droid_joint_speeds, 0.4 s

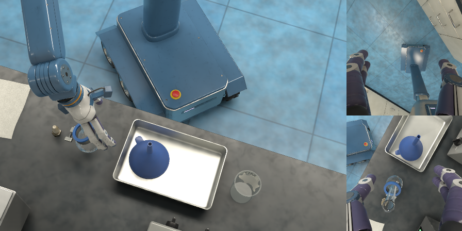R joints 150 55 71 -25 -68 -13, 543 -519 207, 18 33 -93, 97 -23 10, 108, tips 0 -63 146, 12 62 147, -12 62 147. L joints 161 0 82 0 -79 90, 547 225 391, 0 0 -100, 0 -100 0, 126, tips 0 75 145, 12 -74 147, -12 -74 147. Torso joints 756. Camera 1007 -639 1295, -34 24 -91, 46 89 6

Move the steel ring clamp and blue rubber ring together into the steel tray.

[0.23, 0.67, -0.47, 0.00, -0.44, -0.15, 0.10, 0.000, 0.001, 0.002, 0.000, 0.003, -0.001, 0.000, 0.002, 0.000, -0.01, 0.00, -0.01, 0.00, 0.00, 0.00, 0.00, 0.000, 0.000, 0.000, 0.000, 0.000, 0.000, 0.000, 0.000, 0.000, 0.000]
